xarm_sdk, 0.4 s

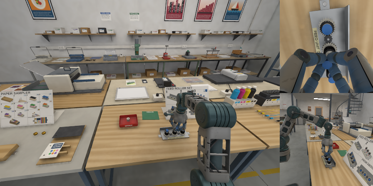R 496 -276 83, 0 1 -100, 49 -87 -1, 11, tips 0 -13 157, 15 0 157, 0 17 157, -15 0 157. Base. Camera 28 138 702, 84 -24 -49, -27 -96 0
arm.set_servo_cartesian([495.6, -276.4, 82.8, -179.7, -0.1, 29.4])
arm.set_gripper_position(58)
arm.move_thumb(0.0, -12.9, 156.8)
arm.move_index(15.2, 0.0, 156.6)
arm.move_middle(0.0, 17.0, 157.2)
arm.move_ring(-15.0, 0.0, 156.6)
base.move(0.0, 0.0, 0.0)

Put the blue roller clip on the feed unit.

arm.set_servo_cartesian([504.2, -277.2, 75.8, -180.0, -0.2, 29.4])
arm.set_gripper_position(0)
arm.move_thumb(0.0, 4.2, 146.9)
arm.move_index(-9.5, 0.0, 140.8)
arm.move_middle(0.0, -10.9, 140.2)
arm.move_ring(8.8, 0.0, 141.7)
base.move(-0.1, 0.0, 0.0)
